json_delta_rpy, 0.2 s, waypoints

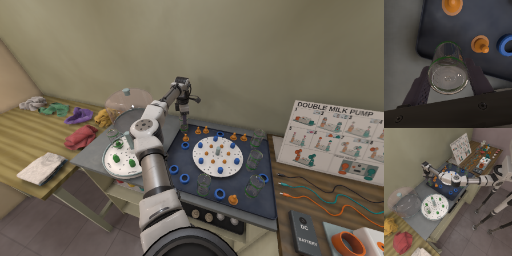R 925 29 101, 0 0 -100, -98 -20 0, 52. Base. Camera 254 -2 626, 75 -2 -66, -3 -100 0

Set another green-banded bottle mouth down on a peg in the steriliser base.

{"arm": {"position": {"x": -1.9, "y": 3.1, "z": 18.0}, "rotation": {"roll": 0.0, "pitch": 0.1, "yaw": 0.0}, "grip": 0.41}}
